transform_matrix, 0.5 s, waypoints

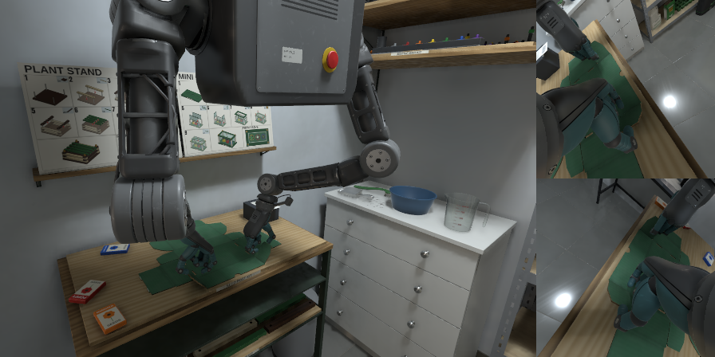R 197 -132 927, 0 -30 -95, 3 95 -30, 25, tips 17 18 107, 17 73 108, 6 44 74, -10 41 66. L 197 122 929, 1 30 -95, 2 95 30, 25, tips 17 -18 107, 17 -73 108, 6 -43 74, -10 -40 66. Base. Camera -505 443 1446, 73 -62 -29, -64 -77 2
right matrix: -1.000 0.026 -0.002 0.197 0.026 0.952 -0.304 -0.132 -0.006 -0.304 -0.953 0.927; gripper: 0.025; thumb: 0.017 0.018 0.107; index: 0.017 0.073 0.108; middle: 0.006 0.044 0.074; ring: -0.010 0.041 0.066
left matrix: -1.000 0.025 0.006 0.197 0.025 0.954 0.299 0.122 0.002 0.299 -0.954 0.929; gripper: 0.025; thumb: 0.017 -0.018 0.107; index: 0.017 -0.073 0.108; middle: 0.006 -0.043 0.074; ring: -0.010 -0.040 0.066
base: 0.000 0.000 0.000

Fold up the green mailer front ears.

right matrix: -1.000 0.027 -0.001 0.196 0.027 0.997 -0.076 -0.081 -0.001 -0.076 -0.997 0.939; gripper: 0.016; thumb: 0.017 0.024 0.105; index: 0.018 0.067 0.107; middle: 0.006 0.044 0.071; ring: -0.010 0.041 0.063
left matrix: -1.000 0.027 -0.009 0.193 0.026 0.997 0.075 0.073 0.011 0.075 -0.997 0.941; gripper: 0.016; thumb: 0.016 -0.024 0.106; index: 0.018 -0.067 0.106; middle: 0.006 -0.043 0.071; ring: -0.010 -0.040 0.063
